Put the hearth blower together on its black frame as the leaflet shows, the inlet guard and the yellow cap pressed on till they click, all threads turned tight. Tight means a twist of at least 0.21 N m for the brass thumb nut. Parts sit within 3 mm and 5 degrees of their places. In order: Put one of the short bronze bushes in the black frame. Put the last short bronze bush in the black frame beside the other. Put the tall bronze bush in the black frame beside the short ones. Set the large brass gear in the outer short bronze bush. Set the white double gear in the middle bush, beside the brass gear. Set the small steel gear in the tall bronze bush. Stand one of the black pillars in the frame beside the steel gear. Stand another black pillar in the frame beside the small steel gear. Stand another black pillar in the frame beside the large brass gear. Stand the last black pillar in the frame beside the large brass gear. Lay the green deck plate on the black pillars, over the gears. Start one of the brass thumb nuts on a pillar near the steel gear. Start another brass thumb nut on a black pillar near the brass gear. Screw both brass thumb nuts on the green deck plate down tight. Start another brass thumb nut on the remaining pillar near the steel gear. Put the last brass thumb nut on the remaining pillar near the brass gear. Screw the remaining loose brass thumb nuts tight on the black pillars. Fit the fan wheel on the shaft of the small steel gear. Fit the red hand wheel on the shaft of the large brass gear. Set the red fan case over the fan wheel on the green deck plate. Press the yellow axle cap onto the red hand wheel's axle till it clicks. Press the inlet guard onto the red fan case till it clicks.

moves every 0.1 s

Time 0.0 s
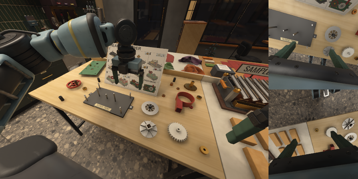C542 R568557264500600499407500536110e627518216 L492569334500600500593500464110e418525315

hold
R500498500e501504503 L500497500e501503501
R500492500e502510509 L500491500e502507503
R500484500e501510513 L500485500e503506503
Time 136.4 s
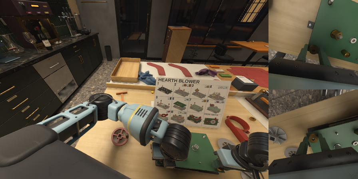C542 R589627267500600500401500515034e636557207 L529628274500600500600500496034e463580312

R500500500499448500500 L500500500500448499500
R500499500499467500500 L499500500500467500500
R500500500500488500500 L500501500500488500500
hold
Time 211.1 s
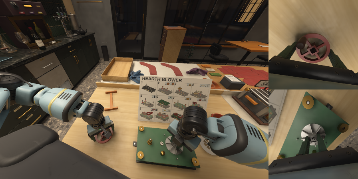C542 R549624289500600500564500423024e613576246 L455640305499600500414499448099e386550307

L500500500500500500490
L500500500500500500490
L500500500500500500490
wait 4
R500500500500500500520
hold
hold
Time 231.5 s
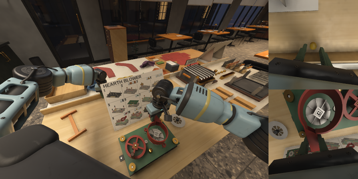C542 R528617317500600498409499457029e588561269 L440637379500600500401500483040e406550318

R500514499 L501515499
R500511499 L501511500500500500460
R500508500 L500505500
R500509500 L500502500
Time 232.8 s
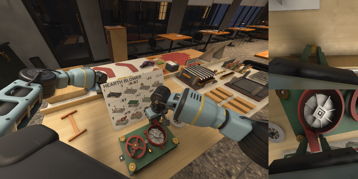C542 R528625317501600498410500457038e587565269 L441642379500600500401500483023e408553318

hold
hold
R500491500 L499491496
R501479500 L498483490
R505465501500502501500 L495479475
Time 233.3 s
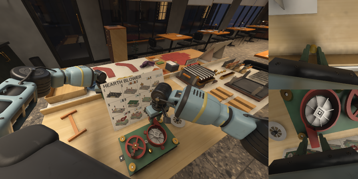C542 R528619317501600498409500458038e588563269 L440637376500600500401500483023e405551317

R512462503500504500500 L492482458e462480482
R526478507500509500500 L491484450e459481477
R540500511500514500500 L491485449
R547516513500516500500 L491485449
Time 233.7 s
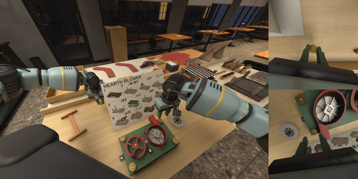C542 R539612320500600498405500469038e594558267 L437631358500600501401500483023e388544308

R546522514501516500500 L491484449
R545524513501516500500 L490485448
R544524512501516500500 L490485448
R544524512501515500500 L491485448499500501500
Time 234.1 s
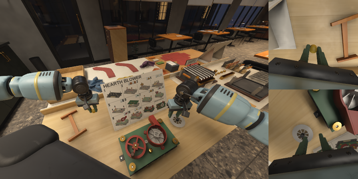C542 R560623326500600499400500496038e601562262 L433623333501600500401501483023e373544295

R542523512501514500500 L492485448
R530520508500510500500 L494485450
R516517504500506499500 L500486452
R506509502 L520490463
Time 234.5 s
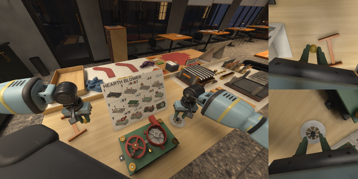C542 R571631329500600499400500509038e603566260 L433617312500600500402500483023e364547282

L540495474500500500500e522486533
R501501501 L551497481
L552496483
L552497481
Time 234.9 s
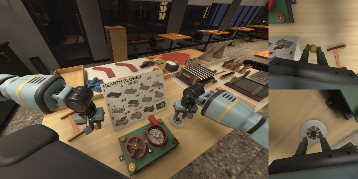C542 R572631329500600500400500509038e602566259 L453615303500600500401500483023e377540298

L552496480e558483544
L553496480
L553496481
L552497481
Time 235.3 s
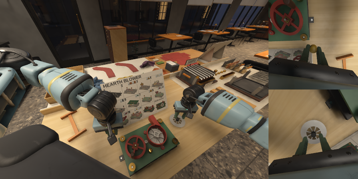C542 R571631329500600500400500509038e602566259 L473614296500600500401500483023e403535315

L551496481
L550496481e565495513
L548497482
L537499486
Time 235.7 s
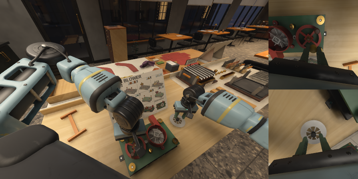C542 R571631329500600500400500509038e602566259 L496612287499600500401499483023e430532322

L523501491500501499500
L510502496
L503501499
hold
hold
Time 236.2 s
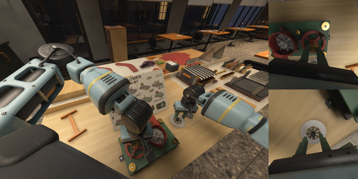C542 R571631329500600500400500509038e603566259 L501612285500600500401500484023e437533322

R500509500 L499504501
R499518500 L498509501499499500500
R499520500 L499514501
R500516500501500500463 L500516501
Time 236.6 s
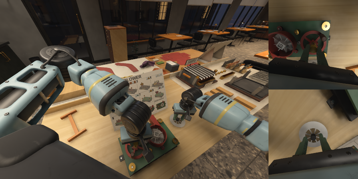C542 R571637329500600500400500509038e601569259 L500616285500600499402500483023e437536323

R500509500 L500513500
R500503500 L500509499
L500507500
L500507500
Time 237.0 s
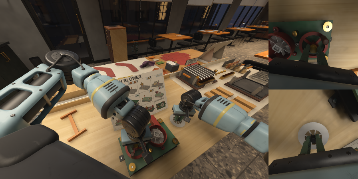C542 R571639329500600500400500509017e601570259 L500620285500600499401500483023e438539323

L500507500
L500507500
L500507501
L500509501e502502500
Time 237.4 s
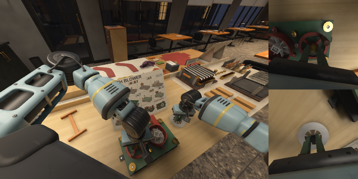C542 R571639329500600500400500509017e601570259 L500622285500600499401500483023e438540323

L500510501
L500509501
L500506501
L500502501
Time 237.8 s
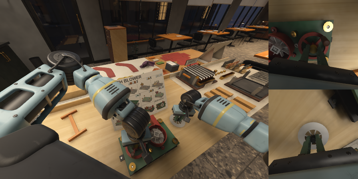C542 R571639329500600500400500509017e601570260 L500622286500600499401500483023e439540323

L500498501
L500496501
L500495501
hold
hold
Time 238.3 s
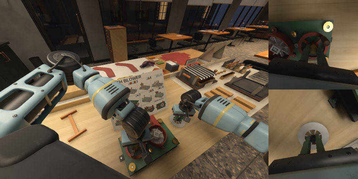C542 R571639329500600500400500509017e601570259 L500622285500600499401500483023e438540323

L500495501500500500517
hold
hold
hold
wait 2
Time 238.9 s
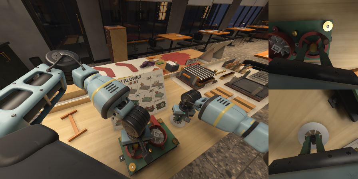C542 R571639329500600500400500509017e601570259 L500621286500600499401500483040e438539323

R500491500 L499490501
R499480500 L495479504
R498466499 L484474516
R494459495 L472476528
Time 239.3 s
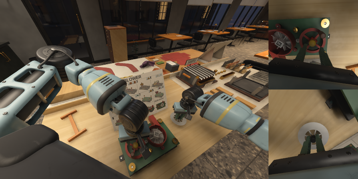C542 R571631329500600501400500509017e603566259 L497614289500600499401500483040e432535322

R484458489499498501500 L465480536e447488490
R474466482499495500500 L463484537500500501500e447489488
R466477476500494500500e503490500 L463485538
R462486472500493500500 L463484538
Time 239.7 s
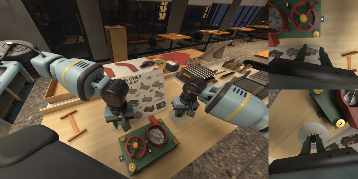C542 R561616322500600501400500503017e606560258 L482606304500600499401500483040e409530317

R459490471500493500500 L463484538
R458494470499493500500 L464487536
R459492472499493501500 L472488528
R459492472499493501500 L481492519
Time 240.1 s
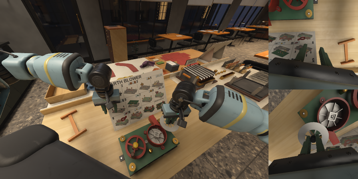C542 R544613309500600500400500493017e604559260 L468600319500600499401500483040e393532309

R460494471500493500500 L491496510
R463497474500494500500
R475504483500496500500 L500500500501500500500
R488511491
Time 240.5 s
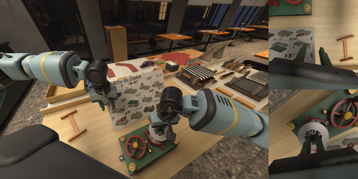C542 R529612299500600501401501484017e598560264 L465599322500600500401500483040e391532308

R496510497
R499504499500499501500
hold
R500500500500500500500
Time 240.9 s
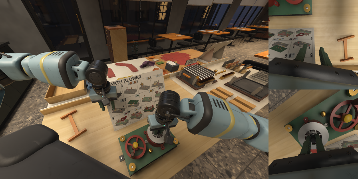C542 R528614298500600501401500483017e597562264 L465599322500600500401500483040e390532308

hold
R500504501
R500508501500501500500
R500509500
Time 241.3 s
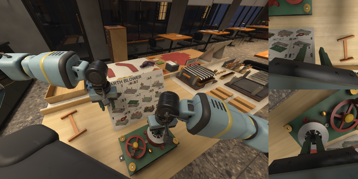C542 R528616298500600500401500483017e597563264 L465599322500600500401500483040e390532308

R500508500
R501507500
R501507500
R501510500
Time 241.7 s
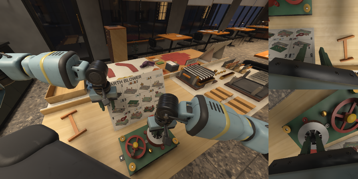C542 R528618298500600501401500484017e597564264 L465599322500600500401500483040e391532308

R501513500
R501515500
R500516500
R500517500
hold
R500513500
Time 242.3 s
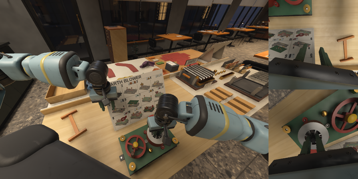C542 R528619299500600501401500484017e597564265 L465599322500600500401500483040e391532309

R500510500
R500506500
R500502500
R500498500
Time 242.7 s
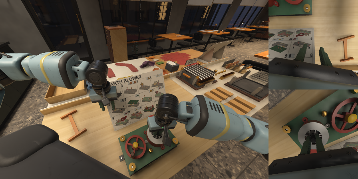C542 R528618298500600501401500484017e597564264 L465599322500600500401500483040e390532308

R500496500
R500495500
hold
hold
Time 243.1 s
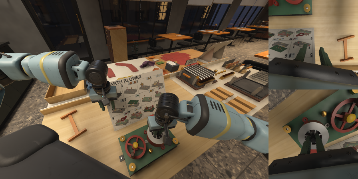C542 R528617298500600500401500484017e597563264 L465599322500600500401500483040e390532308

hold
R500501500
R500503500
R500504500
R500503500
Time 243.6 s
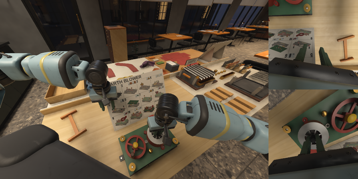C542 R528619298500600500401500484017e597564264 L465599322500600500401500483040e390532308

R500502500
R500502500499500500521
hold
hold
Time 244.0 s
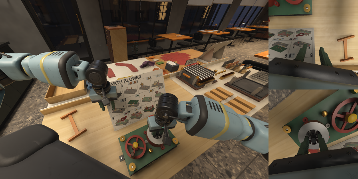C542 R528619298500600500401500484029e597564264 L465599322500600500401500483040e390532308

hold
hold
hold
R500491499500501500500
R504480498500501500533
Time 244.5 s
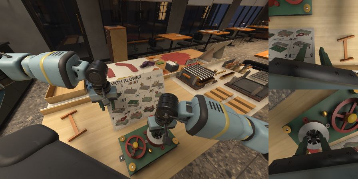C542 R528617298500600500401500485038e597563264 L465599322500600500401500483040e390532308

R519473493500504500500
R534474486500507500500
R546480481500510500500
R551487480500511500500
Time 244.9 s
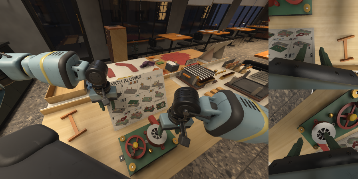C542 R541607293500600500400500494070e608558257 L465599322500600500401500483040e390532308

R553491479500511500500
R552492479499511500500
R552492479499511500500
R552492479500511499500e529490453
